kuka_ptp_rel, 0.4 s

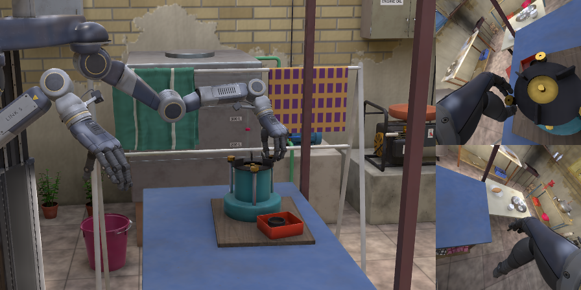R joints 54 57 -66 120 40 -98 40, 463 -203 331, 0 0 -100, 100 0 0, 96, tips 15 -12 123, 21 106 124, 4 106 125, -13 107 122, -28 104 102. L joints 53 61 -15 33 48 -81 -72, 543 562 202, 0 0 -100, -91 42 0, 28, tips 15 -25 124, 24 -67 125, 6 -69 125, -10 -40 59, -22 -40 53. Torso joints 714. Base. Camera 1268 -1162 735, -46 85 -26, 88 48 -1

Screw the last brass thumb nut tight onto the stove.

R: PTP_REL {A1 0.08, A2 -0.03, A3 0.00, A4 0.06, A5 0.02, A6 0.00, A7 -0.03}
L: PTP_REL {A1 0.55, A2 -10.21, A3 -0.46, A4 18.76, A5 -10.65, A6 6.52, A7 27.75}
L: GRIP(30.3)
L: SET_ring({ring_x 0.1, ring_y -0.1, ring_z 5.0})
L: SET_little({little_x 0.2, little_y 0.1, little_z 3.4})
